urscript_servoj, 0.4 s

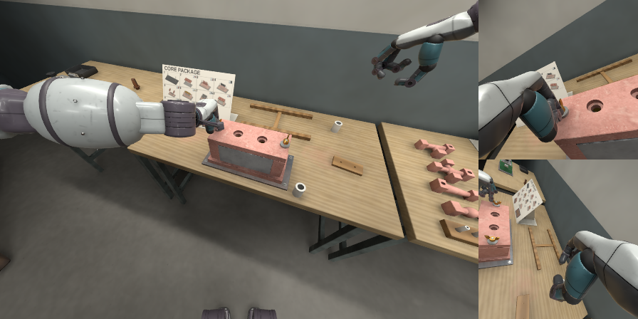R joints 140 77 -100 100 101 -65 -7, 702 -458 384, 0 0 -100, 87 50 0, 16, tips 24 32 133, 26 84 135, 9 54 93. L joints 120 50 -107 126 24 -63 95, 719 94 200, 32 -13 -94, -94 6 -33, 0, tips 30 -55 100, 26 -58 153, 8 -55 93. Torso joints 445. Base. Head 0 51. Camera 209 -1 615, 63 0 -78, 0 -100 0
servoj([2.4364, 1.3495, -1.7475, 1.7511, 1.7697, -1.1267, -0.1282]) # right
rq_move(220) # right
set_thumb([0.024, 0.032, 0.133]) # right
set_index([0.026, 0.084, 0.135]) # right
set_middle([0.009, 0.054, 0.093]) # right
servoj([2.0876, 0.8781, -1.8741, 2.1947, 0.4105, -1.1031, 1.6661]) # left
rq_move(255) # left
set_thumb([0.030, -0.055, 0.100]) # left
set_index([0.026, -0.058, 0.153]) # left
set_middle([0.008, -0.055, 0.093]) # left
set_torso([0.445])
set_base([0.000, 0.000, 0.0000])
set_head([-0.0002, 0.8913])

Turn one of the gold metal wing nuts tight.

servoj([2.4356, 1.3489, -1.7480, 1.7488, 1.7700, -1.1266, -0.1300]) # right
set_middle([0.009, 0.054, 0.092]) # right
servoj([2.0885, 0.8768, -1.8651, 2.0986, 0.4476, -1.0204, 1.6111]) # left
set_thumb([0.030, -0.054, 0.100]) # left
set_index([0.027, -0.056, 0.152]) # left
set_base([0.000, 0.000, 0.0004])
